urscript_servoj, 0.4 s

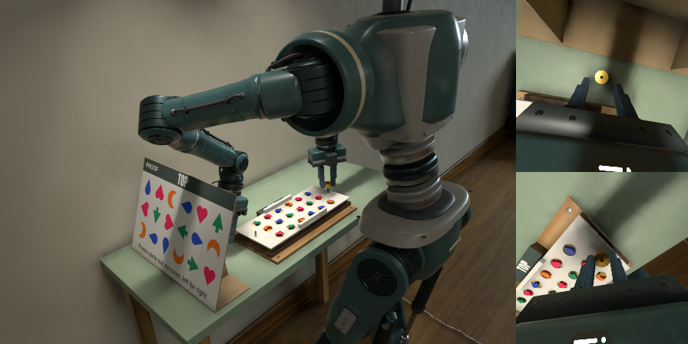R joints 70 45 -110 120 -121 70 -65, 313 -159 76, 0 0 -100, -52 -86 0, 26. L joints 81 32 -125 101 67 -73 -11, 385 226 50, 1 34 -94, 100 -2 0, 44. Torso joints 459. Base. Camera -374 764 628, 68 -62 -40, -70 -71 -9
servoj([1.2216, 0.7814, -1.9166, 2.1012, -2.1143, 1.2151, -1.1342]) # right
rq_move(194) # right
servoj([1.4121, 0.5657, -2.1841, 1.7714, 1.1620, -1.2726, -0.1958]) # left
rq_move(152) # left
set_torso([0.459])
set_base([0.000, 0.000, 0.0000])

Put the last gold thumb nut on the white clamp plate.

servoj([1.2227, 0.7841, -1.9162, 2.0986, -2.1123, 1.2131, -1.1396]) # right
rq_move(212) # right
servoj([1.4058, 0.5655, -2.1859, 1.7644, 1.1575, -1.2672, -0.1976]) # left
